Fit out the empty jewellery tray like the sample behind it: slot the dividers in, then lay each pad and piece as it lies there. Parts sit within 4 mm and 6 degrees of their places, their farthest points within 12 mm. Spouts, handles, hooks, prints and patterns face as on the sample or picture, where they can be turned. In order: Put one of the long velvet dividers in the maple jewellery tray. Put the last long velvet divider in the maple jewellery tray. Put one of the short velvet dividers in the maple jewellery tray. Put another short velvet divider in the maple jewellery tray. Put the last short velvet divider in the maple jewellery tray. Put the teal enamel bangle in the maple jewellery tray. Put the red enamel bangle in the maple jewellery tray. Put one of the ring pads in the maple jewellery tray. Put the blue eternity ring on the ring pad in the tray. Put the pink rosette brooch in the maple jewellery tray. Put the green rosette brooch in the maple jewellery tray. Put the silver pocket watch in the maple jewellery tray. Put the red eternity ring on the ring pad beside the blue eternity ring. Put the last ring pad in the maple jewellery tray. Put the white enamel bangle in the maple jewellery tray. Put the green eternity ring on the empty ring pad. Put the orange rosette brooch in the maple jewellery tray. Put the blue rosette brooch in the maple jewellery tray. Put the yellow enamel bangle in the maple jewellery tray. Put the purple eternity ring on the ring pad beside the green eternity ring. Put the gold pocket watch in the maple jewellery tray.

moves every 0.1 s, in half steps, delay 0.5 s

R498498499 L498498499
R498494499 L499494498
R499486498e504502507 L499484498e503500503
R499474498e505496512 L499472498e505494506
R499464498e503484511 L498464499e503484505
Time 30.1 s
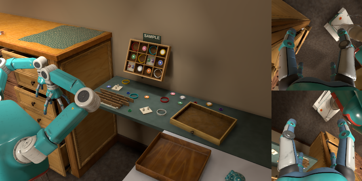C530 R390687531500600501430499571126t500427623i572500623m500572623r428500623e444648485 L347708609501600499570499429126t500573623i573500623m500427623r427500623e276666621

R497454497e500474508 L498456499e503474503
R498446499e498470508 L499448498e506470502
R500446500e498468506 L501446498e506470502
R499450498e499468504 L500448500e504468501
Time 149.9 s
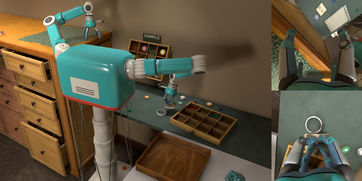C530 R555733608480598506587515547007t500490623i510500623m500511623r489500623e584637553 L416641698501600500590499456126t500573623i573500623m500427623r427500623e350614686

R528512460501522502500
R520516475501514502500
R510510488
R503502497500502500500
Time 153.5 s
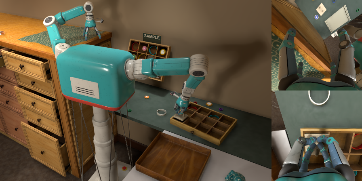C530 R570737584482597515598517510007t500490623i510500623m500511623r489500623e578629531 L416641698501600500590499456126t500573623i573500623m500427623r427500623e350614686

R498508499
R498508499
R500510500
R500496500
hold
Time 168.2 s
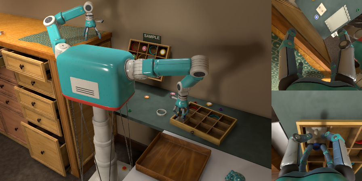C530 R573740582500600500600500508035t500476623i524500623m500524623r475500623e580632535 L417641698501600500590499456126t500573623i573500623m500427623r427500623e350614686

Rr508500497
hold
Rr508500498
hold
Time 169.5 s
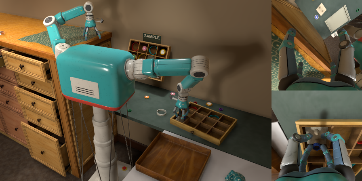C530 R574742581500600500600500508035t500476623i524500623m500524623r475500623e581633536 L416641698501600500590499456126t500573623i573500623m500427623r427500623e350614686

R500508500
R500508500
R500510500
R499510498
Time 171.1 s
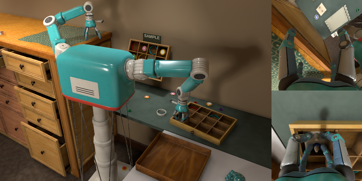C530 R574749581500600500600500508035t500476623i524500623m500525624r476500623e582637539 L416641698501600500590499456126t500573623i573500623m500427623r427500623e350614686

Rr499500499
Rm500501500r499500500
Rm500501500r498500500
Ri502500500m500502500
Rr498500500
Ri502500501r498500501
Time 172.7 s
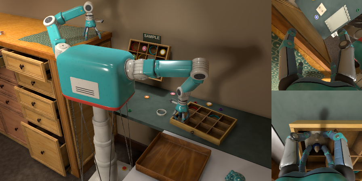C530 R574748581500600500600500508046t500470624i530500623m500530623r471500623e582637539 L417641698501600500590499456126t500573623i573500623m500427623r427500623e350614686

hold
R499494502500498500500t500505499i497500500m500496500r504500500
R498474514502490499500t500513500i488500500m500488500r512500500
R498456529507480498500t500513500i488500500
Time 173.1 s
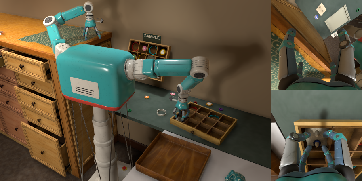C530 R574744581500600500600500508046t500470624i530500623m500530623r471500623e581634537 L416641698501600500590499456126t500573623i573500623m500427623r427500623e350614686

R497460539509472496500t500512500i488500500m500488500r512500500
R495474544512466495500t500506500i488500500m500489500r508500500
R497486547512464493500t500506500i494500500m500495500
R498492549512464493500t500502499i496500499m500496499r504500499
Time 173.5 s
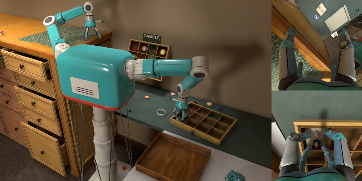C530 R574743582500600500600500510042t500473623i529500623m500528623r472500623e581634537 L416641698501600500590499456126t500573623i573500623m500427623r427500623e350614686

R496496549510466493500t500508496i491500495m500491495r510500495
R497498547510466493500t500501500i498500500m500497500r503500500
R497498547511464491500t500506498i491500496m500492496r508500496
R496498549511464491500t500510494i484500490m500485491r515500491
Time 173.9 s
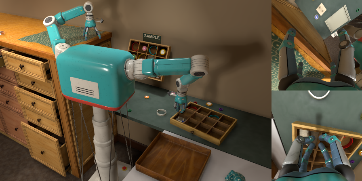C530 R573736593503600509594494535014t500487624i514500624m500514624r485500624e581632537 L416641698501600500590499456126t500573623i573500623m500427623r427500623e350614686

R494498548511466491500t500498501i502500501m500502501r498500501
R497498547510466488500
R497498547510466488500
R495498546510466488500
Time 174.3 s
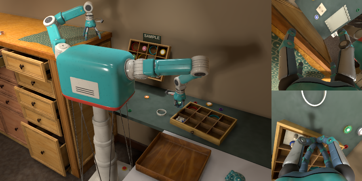C530 R573735604505598518581485557004t500491622i509500622m500509622r491500622e582635542 L416641698501600500590499456126t500573623i573500623m500427623r427500623e350614686

R495498546510468486500m500501501e505506533
R497496547511468484500e504510530
R496496549509468484500e504512530
R497500547508468486500
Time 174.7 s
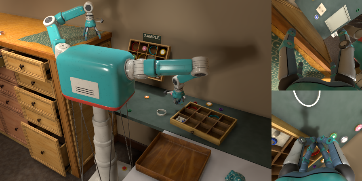C530 R572735613507596526564476573006t500490623i510500622m500510622r490500622e583637546 L416641698501600500590499456126t500573623i573500623m500427623r427500623e350614686

R497498547509468484500
R495498546509468482500
R497498547509468482500
R497498547507468481500
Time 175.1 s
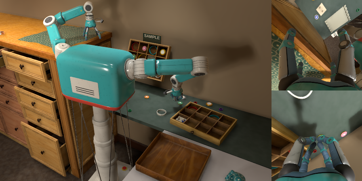C530 R571735624510593534541465584008t500489623i511500623m500511623r489500623e584639552 L416641698501600500590499456126t500573623i573500623m500427623r427500623e350614686

R497498547507468481500
R496498549508470479500
R497498547508470479500
R495498546508470479500
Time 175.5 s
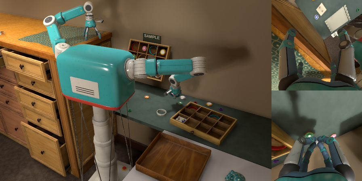C530 R571735637512589544511455589008t500489623i511500623m500511623r489500623e585643560 L416641698501600500590499456126t500573623i573500623m500427623r427500623e350614686

R497500547507472477500
R497502547507472477500
R495504544507472477500
R498510543507474477500
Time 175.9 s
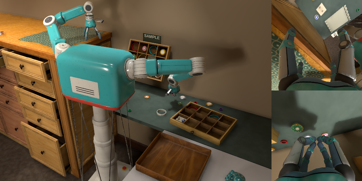C530 R570736646514585551486451586008t500489623i511500623m500511623r489500623e585646565 L416641698501600500590499456126t500573623i573500623m500427623r427500623e350614686

R504522551504482485500
R509532557502490492500e482528553
R508528552e484520549
R507520540
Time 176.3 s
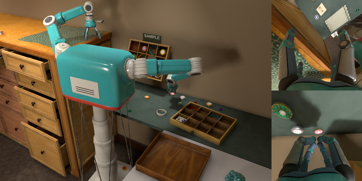C530 R570736657516580558460452578008t500489623i511500623m500511623r489500623e584649572 L416641698501600500590499456126t500573623i573500623m500427623r427500623e350614686

R505510518
R501500504
hold
hold
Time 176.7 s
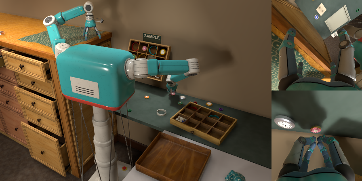C530 R571742670516577562446455571008t500489623i511500623m500511623r489500623e580655584 L417641699501600500590499456126t500573623i573500623m500427623r427500623e350614686

R500498500
hold
hold
hold
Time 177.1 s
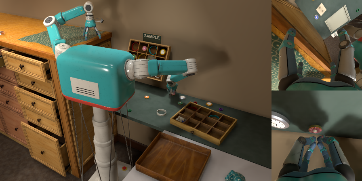C530 R571744673516577562446455571008t500489623i511500623m500511623r489500623e579657587 L416641698501600500590499456126t500573623i573500623m500427623r427500623e350614686

R505502506
R509510513501500498500
R509512513
R507510510
R505506506
hold
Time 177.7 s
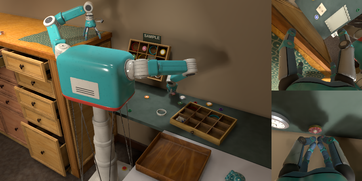C530 R572745673517577562446455571008t500489623i511500623m500511623r489500623e579657587 L416641698501600500590499456126t500573623i573500623m500427623r427500623e350614686

hold
hold
R499500498
R499504498
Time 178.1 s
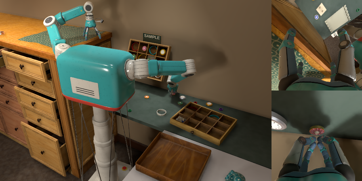C530 R574748676517577562446455571008t500489623i511500623m500511623r489500623e577659590 L417641698501600500590499456126t500573623i573500623m500427623r427500623e350614686

R501506498
R500508500
R498508499502498501500
R499496498500500500500
hold
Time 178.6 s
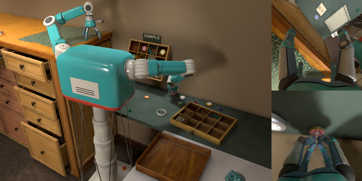C530 R574748676517577562446455571008t500489623i511500623m500511623r489500623e577660590 L416641698501600500590499456126t500573623i573500623m500427623r427500623e350614686

hold
hold
hold
hold
